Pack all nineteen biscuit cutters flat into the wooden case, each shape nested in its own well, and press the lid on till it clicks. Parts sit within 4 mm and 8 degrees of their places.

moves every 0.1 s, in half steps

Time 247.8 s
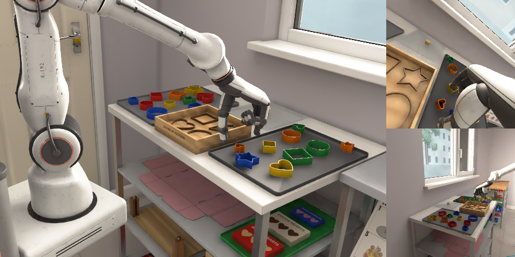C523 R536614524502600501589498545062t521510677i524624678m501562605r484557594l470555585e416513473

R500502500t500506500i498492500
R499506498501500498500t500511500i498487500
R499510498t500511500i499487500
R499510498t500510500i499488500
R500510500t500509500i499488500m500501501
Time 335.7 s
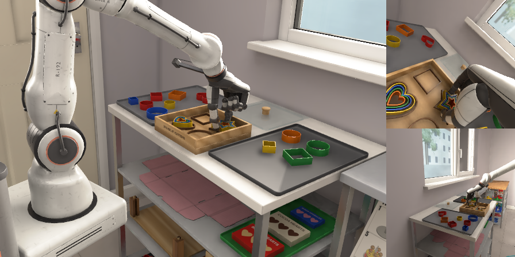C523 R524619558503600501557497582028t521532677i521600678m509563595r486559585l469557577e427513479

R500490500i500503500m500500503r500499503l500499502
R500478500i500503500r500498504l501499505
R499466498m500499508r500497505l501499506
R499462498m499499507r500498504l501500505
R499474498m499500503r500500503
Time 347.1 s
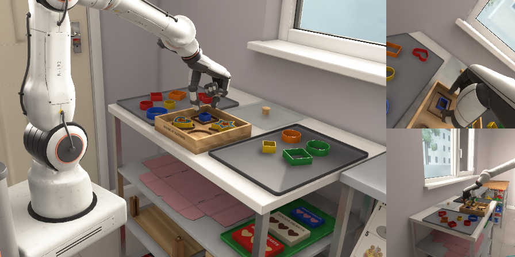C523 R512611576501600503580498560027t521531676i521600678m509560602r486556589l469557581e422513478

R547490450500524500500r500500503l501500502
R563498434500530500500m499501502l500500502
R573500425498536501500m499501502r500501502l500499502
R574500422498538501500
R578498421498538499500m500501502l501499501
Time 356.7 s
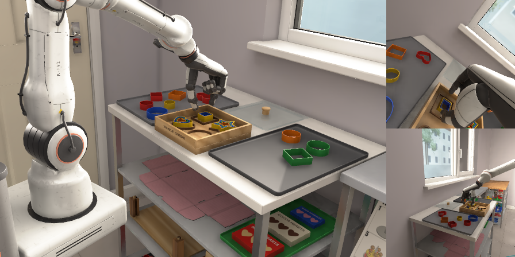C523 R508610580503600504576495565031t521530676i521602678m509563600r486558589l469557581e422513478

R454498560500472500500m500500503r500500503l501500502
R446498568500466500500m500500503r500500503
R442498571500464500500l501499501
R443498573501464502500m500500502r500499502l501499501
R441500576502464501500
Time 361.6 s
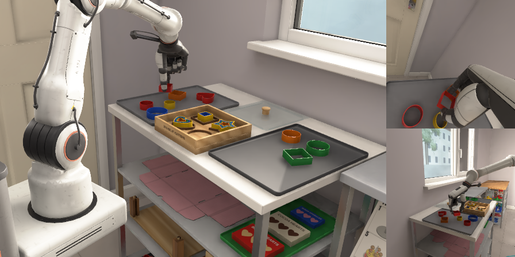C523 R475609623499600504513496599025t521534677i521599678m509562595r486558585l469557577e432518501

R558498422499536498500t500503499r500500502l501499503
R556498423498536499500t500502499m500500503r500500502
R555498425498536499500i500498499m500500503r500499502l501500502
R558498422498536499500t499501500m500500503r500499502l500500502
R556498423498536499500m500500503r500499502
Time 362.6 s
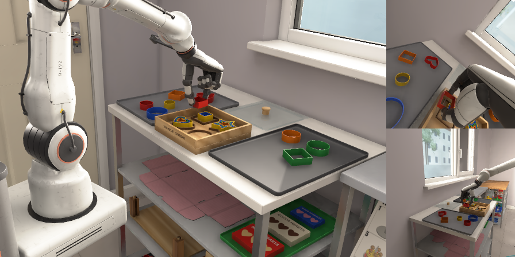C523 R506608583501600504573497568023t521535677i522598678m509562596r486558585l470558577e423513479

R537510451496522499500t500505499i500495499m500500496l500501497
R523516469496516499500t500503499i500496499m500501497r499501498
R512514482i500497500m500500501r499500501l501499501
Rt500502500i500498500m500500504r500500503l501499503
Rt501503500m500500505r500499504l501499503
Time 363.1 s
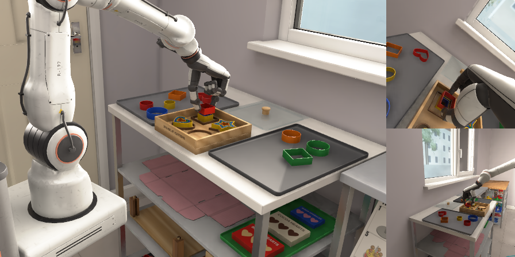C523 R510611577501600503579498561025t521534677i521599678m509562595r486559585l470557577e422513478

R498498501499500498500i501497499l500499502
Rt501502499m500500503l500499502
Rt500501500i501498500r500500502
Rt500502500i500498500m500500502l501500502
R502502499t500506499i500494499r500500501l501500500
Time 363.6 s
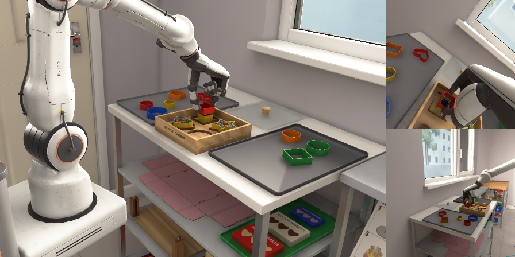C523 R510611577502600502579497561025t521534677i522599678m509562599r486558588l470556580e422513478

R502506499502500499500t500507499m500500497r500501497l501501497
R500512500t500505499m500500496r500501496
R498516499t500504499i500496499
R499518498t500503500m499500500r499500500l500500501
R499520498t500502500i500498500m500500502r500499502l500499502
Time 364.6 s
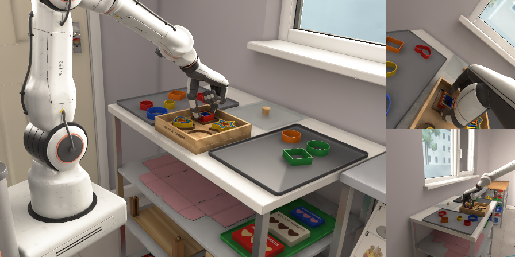C523 R510618577502600503579496561025t521534676i521599678m509562600r486558589l470556581e424513480

Rt500504500i500497500m500500502r500500502
Rt500504500i500496500m500500501r500500501
R499500498t500501500i500498499m500500499r500500499
Rt500499500i500500499r500500499
Rt500498500i500501500
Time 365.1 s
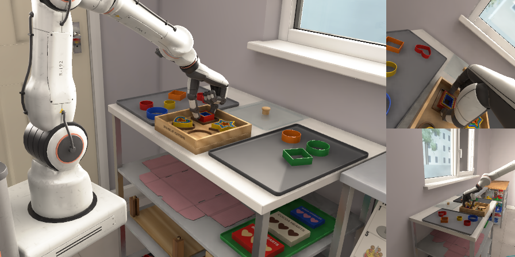C523 R510618577502600503579496561025t521534677i521599678m509561600r486558589l470556581e424513480

Rt500497500i500502500
Ri500502500
Rm500500501r500500501
R500490500i500502500m500500503r500499502l500499502
R500478500i500501500r500500503
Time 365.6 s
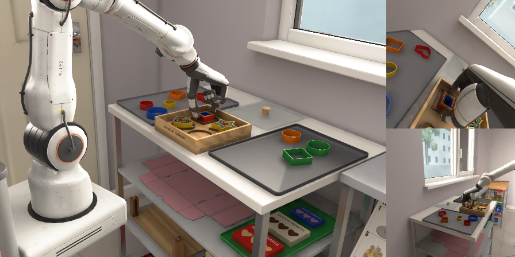C523 R510617577502600503579496561029t521531677i521602678m509561601r486557591l470556582e424513480

R499466498m500500503r500500503l500500502
R498462501500498500500m500500503r500500502l500500502
R494468516500490500500
R488482532500482500500
R478492556500470500500
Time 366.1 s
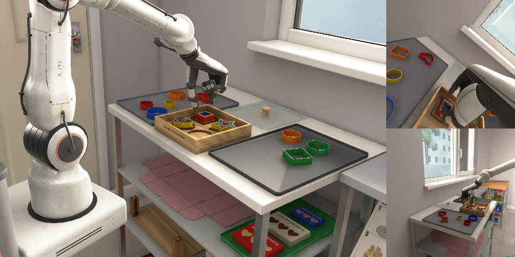C523 R508610583502600503572496569029t521531677i522602678m509561605r486557593l469555585e423513479

R470498574500460500500
R467500587500454500500m499501501
R465500592501450502500
R463500593501450502500
R463498595502450501500
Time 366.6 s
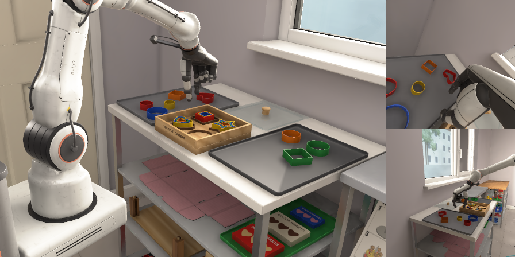C523 R500610604502600501539498592030t521531677i522603678m508562605r486557593l469555585e432516492

R461498595503450503500
R461498595503450503500
R463500595502450501500
R465502592503450503500
R465510588503452503500
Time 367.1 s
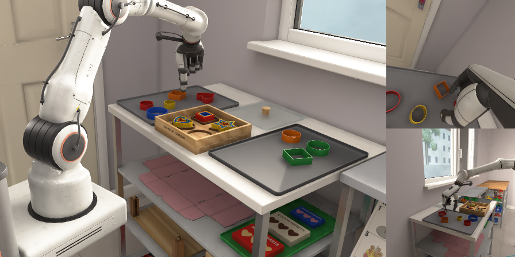C523 R489610633500600501487499599030t521531677i522603678m508562605r486557593l469555585e443525512

R467520579503458503500
R476524558503470503500
R484524540502480501500
R492514517502490501500
R499504502
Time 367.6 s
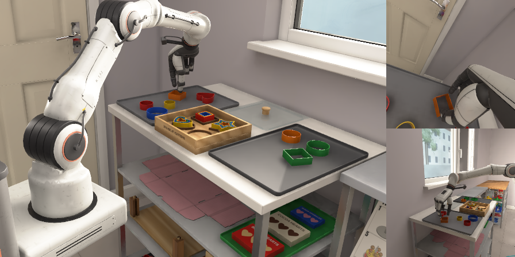C523 R483616645499600501466499594030t521531677i522603678m508562605r486557593l469555585e449537527

hold
R501498498
Rt501497500i500502500
R501502498502500499500t501491500i500508500
R501508498t500486500i499513500
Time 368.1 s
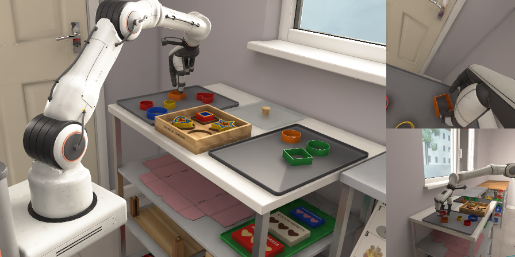C523 R484616645499600502466498594038t522526677i522608678m508562606r486557593l469555585e449537526

R499510498502500499500t500485500i500515500
R499512498i500510500
R501514498
R501518498t500498500
R499516498
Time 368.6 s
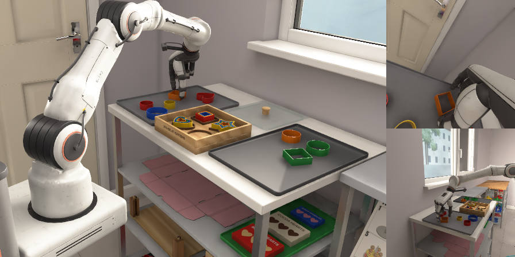C523 R484621646500600502466498594057t521513677i522620678m508562606r486557593l469555585e449538527

R499512496
hold
hold
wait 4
R499496498
hold
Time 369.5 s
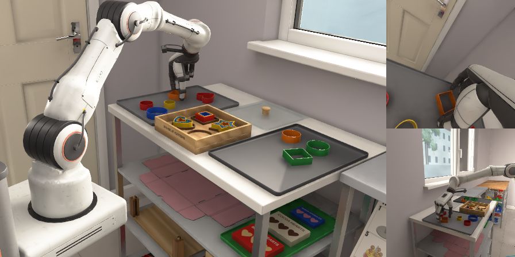C523 R484622645500600502466498594057t521513677i522620678m508562606r486557593l469555585e449538527

hold
R501498498
Rt500503500i500497500
Rt500505500i500495500
R499500498i500495500
Rt500504500i500496500
Rt500501500
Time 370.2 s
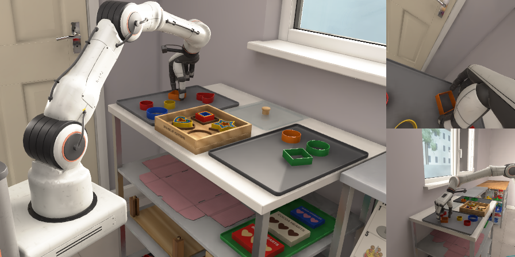C523 R484622645500600502466498594049t521518677i522615678m508562606r486557593l469555585e450538527

Rt500505500i500494500m501500497r500500498l501501498
Rt500499500i500499500m501500500r500500501l501500500
Rt500504500i500496500m500500499r500500499l501500499
R499496498t500508499i500493499m500500496r500500496l500500497
R499482498l501500496
R499466498i500493499m500500495r500500496l501501496
R501450498t501505500i501495500m500500496r500500496l501501496
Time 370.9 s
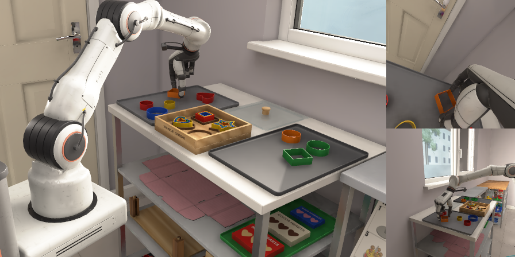C523 R484619646500600503466497594041t521523676i521608677m509562600r486557589l470556580e449537526

R503444495t500496501i500505501m500500506r500500503l500499503
R507450481500502500500i500507501r499501505
R507468473500504500500
R506484482r500500503l500500502
Rl500501502
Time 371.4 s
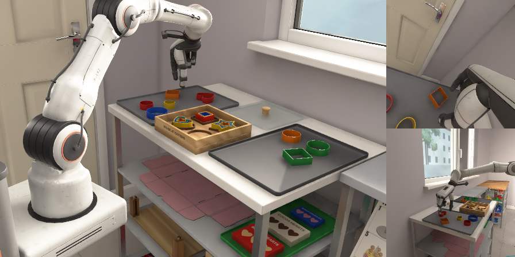C523 R485609642500600503468497595047t521519677i521613678m509562606r486558592l470555583e448534522

hold
R499498498500502500500t500505500i500496500l500500501
R496500499500506500500t500505499m500500499l500500499
R492504502500512500500t500501500i500499500m500499500l501500500
R488510507500520500500t500502500i500498500
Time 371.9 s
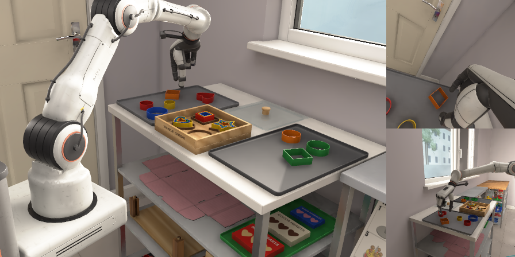C523 R484610643500600503473497596041t521523677i521610678m509562605r486557594l470556584e447533522

R486514510500526500500t500501500i500499500
R484516508500528500500
R484514508502528499500m500501500
R484514510501528498500
R486512508499524498500
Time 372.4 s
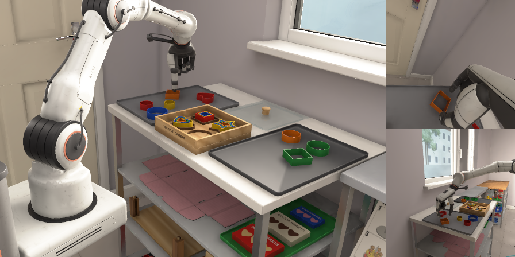C523 R480614646500600502498498600040t521524677i521609678m509562606r486557594l470556585e442530521

R489508505499518498500
R495504503499510498500
hold
R499498498
R499498496502500499500
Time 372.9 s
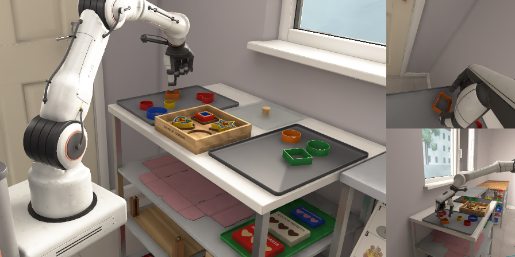C523 R479616647500600501508499600040t522524677i522609678m509562606r486557594l470556585e440530521

hold
hold
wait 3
R501500496
hold
hold
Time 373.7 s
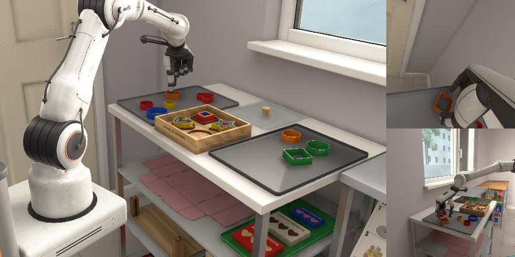C523 R479616647500600502508498600040t522524677i522609678m509562606r486557594l470556585e440529520

R502506499
R502514499
R501520498
R499520498
R499516498
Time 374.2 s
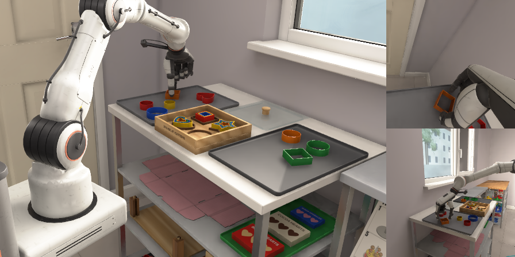C523 R479621647500600502508498600040t521524677i522609678m509562606r486557594l470556585e440530522

R499510498
hold
hold
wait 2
R501500498t500503500i500497500
Rt500506500i500495500
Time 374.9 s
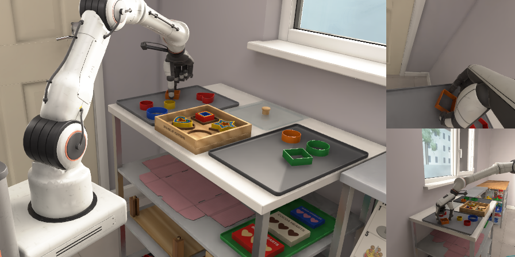C523 R479622647500600502508498600039t522525677i522608678m509562606r486557594l470556585e440530522

R499500498i500495500
Rt500502500i500498500
Rt500505499i500494499m500500498r500500498l500500498
Rt500501500i500498500m500499500r499500500l499500500
Rt500504499i500495499m500500498r500500499l500500499
R501496496t501508499i501492499m500500495r500500496l501500496
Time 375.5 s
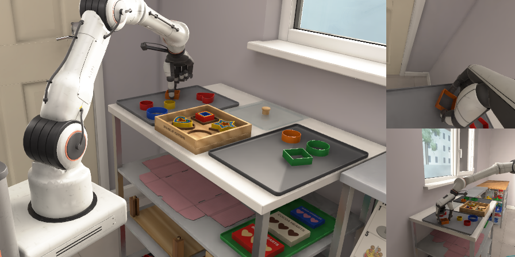C523 R479623647500600502508498600030t521531676i522603678m509562604r486557593l470556584e440531522

R501482496m500500495l501501496
R501466498i501492499m500500495r500500496l501501496
R500448500m500500496r500500496l501501497
R501442496501502502500t500506499i500493499m500500496r500501496l501501497
R507452481501506502500t500505499i500495499m500500496r500501496l500501497
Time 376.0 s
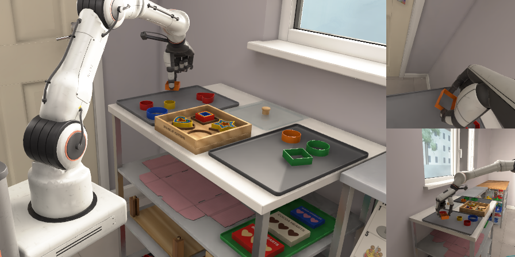C523 R479613647500600502508498600030t522531676i522602678m509562597r486557586l470557578e440529520

R517466462500512500500t500504499i500496499m500500496r499501497l500501497
R527482439500520500500t500503500m500501498r499502498
R536492418500528500500m500501500r499502500l500500501
R541498404498530501500t500507499i501494499l500500501
R542498402498532499500t500508499m500500499r500501498l500500499
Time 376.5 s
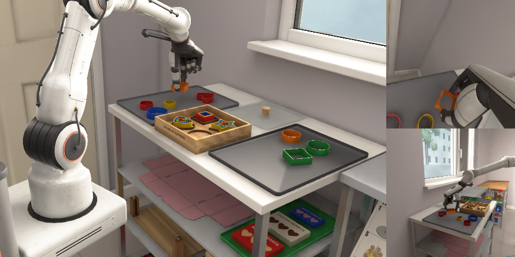C523 R487609630500600503529497596031t522530677i521602678m509563594r486559584l469558576e435521506

R544500401498534499500m500500497r500501497
R544498401498534499500t500506499
R544498399496532499500
R542498400496532499500i500495500
R542498402496534499500t500505499m500500501
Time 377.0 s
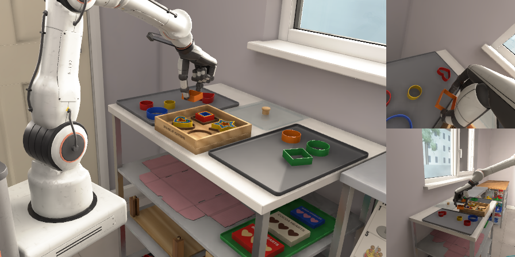C523 R500609600501600503560497580030t521531677i521602678m509563591r486560581l469558574e429515489

R544498401496534499500r500500501
R540500409498530499500t500504499i500495499m500500502l501500501
R536502416498528499500t500503499i500497499m500500503r500499502l501499502
R528508435496522499500t500502500m500499504r500499503l501499503
R520514457496514499500i500498500m500499505r500499504l501499503
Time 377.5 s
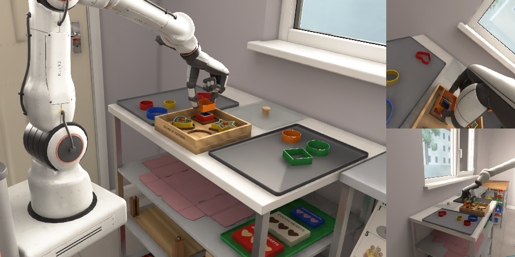C523 R510610579501600503579498562031t521530676i521602678m509562595r486559584l470557577e423513479

R509514479t500506500i501495500m500499503
R502504493498502499500t500508499i501493499m500501498r500501499l500501499
Rt500507499m500500496r500501497l500501497
R499498498498500499500t501505499i501495499m500501497
Rt501504499i501496499m500500501r499500500l501500500
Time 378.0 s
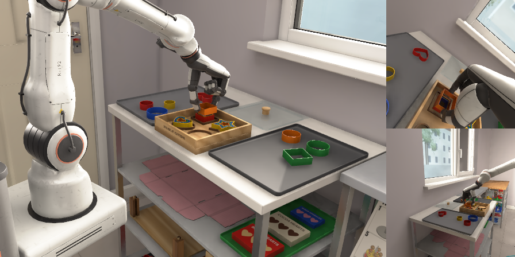C523 R511611577502600501580498560030t521531677i521602678m509563594r486559583l469558575e423513479

Rt500503500i500497500r500499502l501499502
Ri500497500m500499504r500499503l501499503
Rt500505500i500495500r500499503
R500500500t500504499i500496499r500500501
Rt500503499r500500501l500500501
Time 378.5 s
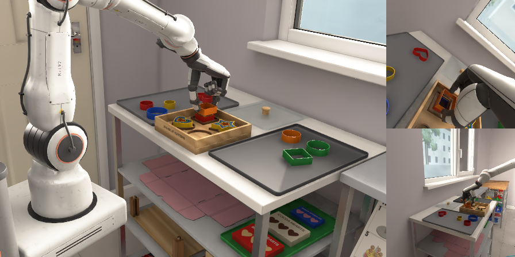C523 R511611577502600501580498561030t521531677i521602678m509562598r486558587l470557579e423513479

R500498500i500497499m500500501r500500501l500500501
Rt500502500m500500502r500499502l500500502
Rt501503500
Rt500505500i501496500
R498502499501500502500t500506499m500501499r500501499l501500499
R498504499501498504500t500505499m500501498r500501498l501500498
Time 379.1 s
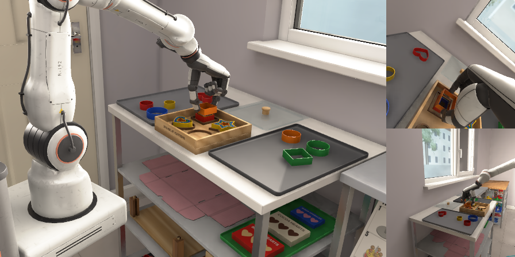C523 R510611577501600501580498561030t521531677i521603678m509562600r486558589l469557580e423513479

R498508499t500503499
R499514498t500502500i500496500m500500501r499500500l501500500
R499520498i500497500r500500502l500500501
R499520498502500499500t500502500m500499503l500499502
R500518500i500498499r500500502l500499502
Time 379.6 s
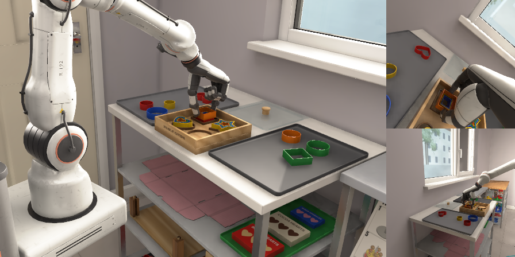C523 R510616577500600502579499561031t521530677i521603679m509562600r486558589l470556580e424513480

R500514500m500500502r500499502
R499510498m500500502l501500502
Rr500500502
R499500498t500502500m500500502
Rl500500501
hold
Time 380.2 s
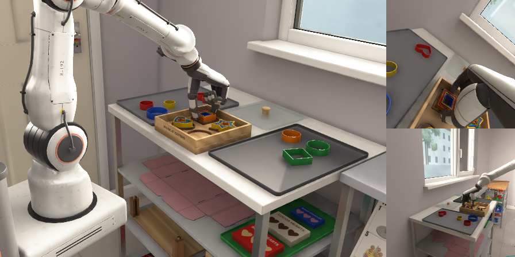C523 R510618577500600502579499561031t521530677i521603678m509561603r486558592l470556583e425513481

Rt500501500i500499500
R499500498t500500499i500501500m500500499
Rt500499500l500500499
Rt500498500i500502500
Rt500497500i500502500
Rt500497500i500502500m500500501l501500500
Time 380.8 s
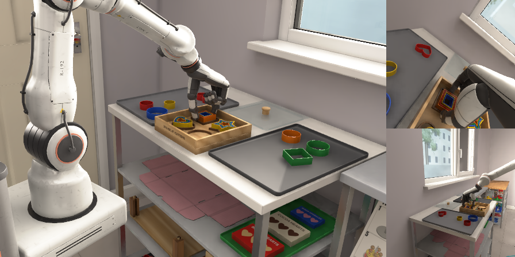C523 R510619577500600502579498561034t521528677i521605678m509562602r486558592l469556582e425513481

R500494500m500500502r500500501l501500501
R500484500
R499472498l500500501
R499462498l500500501
R493464506t501500500m500500501r500499501
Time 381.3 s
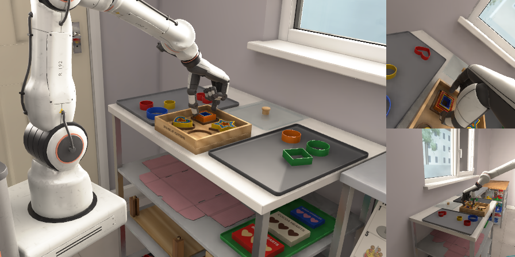C523 R510615577500600502579498561036t521526677i521606678m509561604r486558593l470556583e423513479

R482474519500498500500
R469488537498494501500
R453494556500492500500
R442498569500490500500
R437500573500490500500
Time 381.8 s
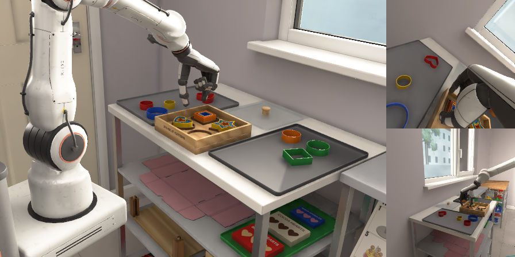C523 R500610589501600502576499565036t521526677i521606678m509561605r486557594l470556584e424513482

R434500580502490499500
R434500580502490499500
R437504575502490499500
R440516570502490499500
R451524557501492502500
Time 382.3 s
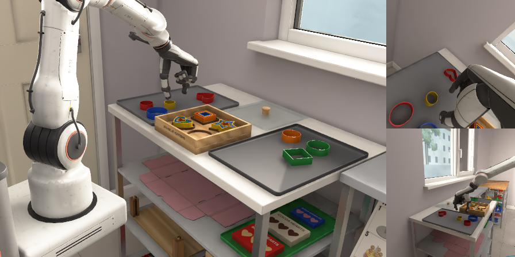C523 R484611609502600501570498571036t521526677i521606678m509561605r486557594l470556584e426515492

R467526538502494501500
R482518519
R493508506502498501500
hold
hold
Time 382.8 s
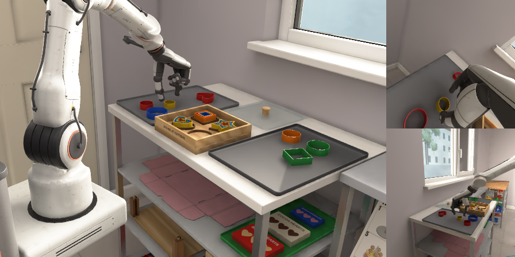C523 R478616617501600502567498574036t522526677i521606678m509561605r486557594l470556584e426516497

hold
hold
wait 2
R501498496
hold
hold
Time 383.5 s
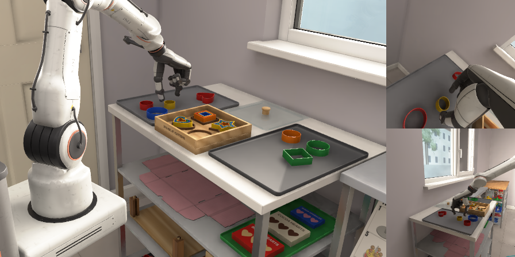C523 R478616616501600502567498574036t522526677i521606678m509561605r486557594l470556584e426516496

hold
R499508498500498500500t500503500i500498500
R498518499499496498500t500507499i500495499m500500498r500501498l500500499
R498522499t500502500i500499500m499500500r499500500l500500501
R499522498t500505499i500496499m500500499r500500499l500500499
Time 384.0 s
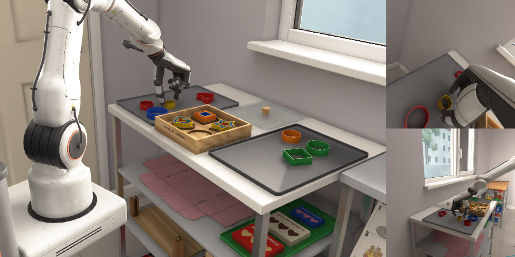C523 R478620617502600501566498575031t522530677i521604678m509561604r486557593l469556584e427516497

R501516496t500499500i500500501m500500502r500500501l501500501
R501510496r500500501
hold
R499500498
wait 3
Rt500502500i500495499
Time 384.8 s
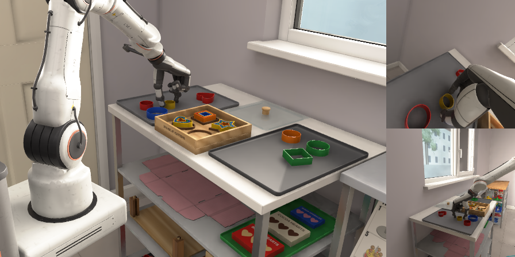C523 R478622616502600502566498575031t522530676i521603679m509561606r486557594l470556585e427517498

R499500498t500504500i500493499
Rt500504500i500494500
Rt500504500
Rt499500500i500499500
R501498498t500505500i500495499m500501497r500500498l500500498
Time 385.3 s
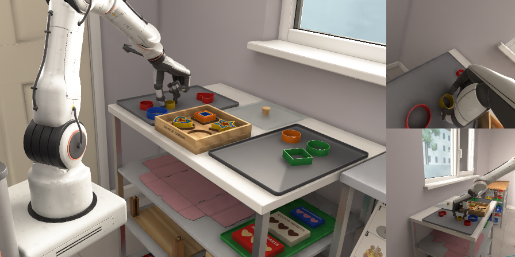C523 R478623617502600502566498575023t522535676i522597678m509561606r486557594l470556585e427517498

Rt500499500i500499500m500501500r500501500l500499500
R501496498t500503499i500496499m500500499r500500499l500500499
R499482498t500505499i500494499m500500496r500500496l501501497
R499466498r500500496l501501496
R499450498m500500495r500500496l501501496
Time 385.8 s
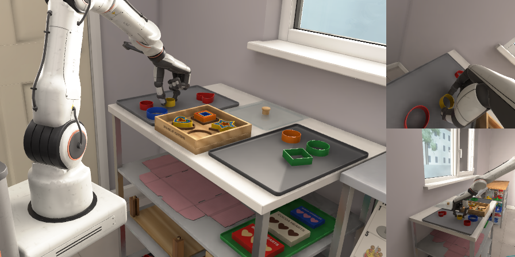C523 R478619617502600502566497575022t521535676i521595678m509562601r486557590l470556581e427516497

R501444496t500506499i501494499m500500496r500500496l501501497
R506452482500504500500t500505499i501495499m500500496r500501496l500501497
R513468463501508502500t500504499m500500496r500501496l500501497
R522484442501512502500i500497499m500501497
R527492424500516500500t500503500m500500499r499501499
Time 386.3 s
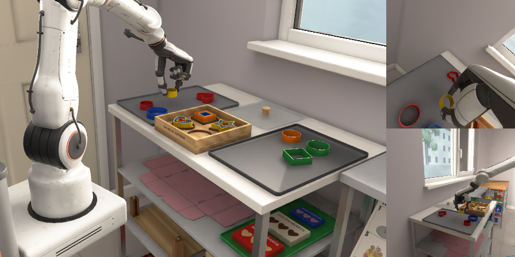C523 R480609609501600502570497572022t521535676i522595678m510562595r486558585l470558576e424514489

R532498411498520501500t500504500m499500501l500500501
R534498408498520501500t500505499i500495499m499500500l501500500
R535498408498520499500t501506499m500500499r500501499l500500499
R535498406498522499500t500505499r500501498
R533500406498522499500m500500499r500501499
